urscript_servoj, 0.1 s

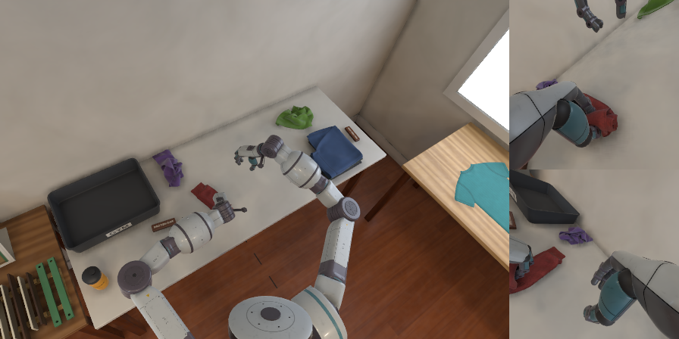R joints 116 57 -61 86 82 -73 0, 870 -381 169, 0 0 -100, 91 43 0, 50, tips 21 23 153, 29 94 155, 6 93 154. L joints 131 15 -99 98 57 -69 77, 773 -181 29, 1 -1 -100, -97 26 -1, 6, tips 22 -45 152, 30 -71 154, 6 -71 153. Torso joints 272. Base. Camera 142 183 1546, 41 -36 -84, -55 -83 8
servoj([2.0276, 0.9995, -1.0592, 1.4954, 1.4320, -1.2777, 0.0072]) # right
rq_move(148) # right
set_thumb([0.021, 0.023, 0.153]) # right
set_index([0.029, 0.094, 0.155]) # right
set_middle([0.006, 0.093, 0.154]) # right
servoj([2.2902, 0.2591, -1.7285, 1.7068, 0.9893, -1.2112, 1.3408]) # left
rq_move(242) # left
set_thumb([0.022, -0.045, 0.152]) # left
set_index([0.030, -0.071, 0.154]) # left
set_middle([0.006, -0.071, 0.153]) # left
set_torso([0.272])
set_base([0.000, 0.000, 0.0000])

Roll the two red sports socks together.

servoj([2.0224, 1.0000, -1.0608, 1.4964, 1.4311, -1.2733, 0.0075]) # right
set_thumb([0.022, 0.023, 0.153]) # right
set_index([0.029, 0.093, 0.155]) # right
servoj([2.2954, 0.2209, -1.7328, 1.6587, 1.0293, -1.2859, 1.4204]) # left
rq_move(255) # left
set_thumb([0.024, -0.064, 0.146]) # left
set_index([0.030, -0.058, 0.149]) # left
set_middle([0.007, -0.066, 0.151]) # left
set_torso([0.275])
